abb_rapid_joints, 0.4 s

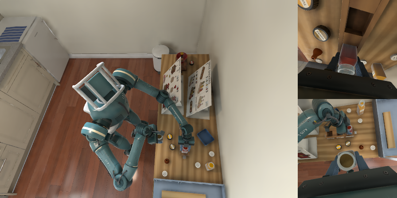R joints 83 36 -64 125 -106 100 60, 417 -88 1102, 39 15 -91, 38 -92 2, 45. L joints 66 2 -65 49 -109 69 144, 593 -55 888, 11 -42 -90, 97 26 0, 45. Torso joints 430. Base. Camera 555 -364 2192, -24 42 -87, 94 34 -10
T_ROB_R: MoveAbsJ [82.8,36.2,-64.2,125.1,-105.6,100.5,60.1], vmax, fine, tool0;
T_ROB_R: g_MoveTo 44.6;
T_ROB_L: MoveAbsJ [65.6,1.8,-65.5,49.3,-108.7,69.4,144.4], vmax, fine, tool0;
T_ROB_L: g_MoveTo 44.6;
Set_torso [430.1];
Set_base [0.0,0.0,0.0];

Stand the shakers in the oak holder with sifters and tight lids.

T_ROB_R: MoveAbsJ [82.9,36.1,-64.2,125.1,-105.6,100.5,60.1], vmax, fine, tool0;
T_ROB_R: g_MoveTo 35.0;
T_ROB_L: MoveAbsJ [65.1,1.4,-65.7,48.4,-108.9,68.6,143.7], vmax, fine, tool0;
T_ROB_L: g_MoveTo 34.8;
Set_base [0.0,0.2,0.0];
